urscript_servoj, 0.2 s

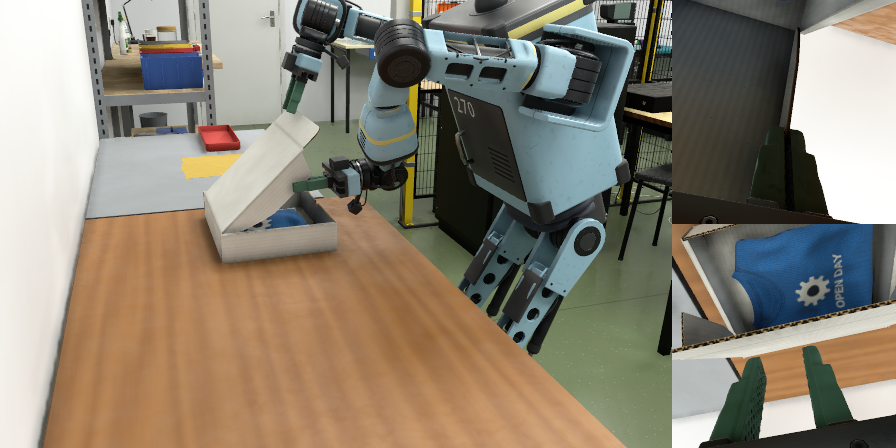R joints 127 32 -92 106 -95 87 74, 518 -113 287, 34 0 -94, -1 100 0, 29. L joints 125 -5 -147 112 -164 100 154, 544 65 152, 100 5 -8, -5 100 -3, 2. Torso joints 448. Base. Camera 835 1349 561, -26 -90 -35, -96 28 0
servoj([2.2215, 0.5546, -1.6061, 1.8571, -1.6527, 1.5151, 1.2917]) # right
rq_move(187) # right
servoj([2.1756, -0.0868, -2.5683, 1.9475, -2.8575, 1.7521, 2.6874]) # left
rq_move(249) # left
set_torso([0.448])
set_base([0.000, 0.000, 0.0000])

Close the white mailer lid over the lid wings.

servoj([2.2152, 0.5631, -1.6094, 1.8804, -1.6612, 1.5111, 1.3066]) # right
servoj([2.1730, -0.0883, -2.5682, 1.9438, -2.8562, 1.7564, 2.6875]) # left
rq_move(248) # left
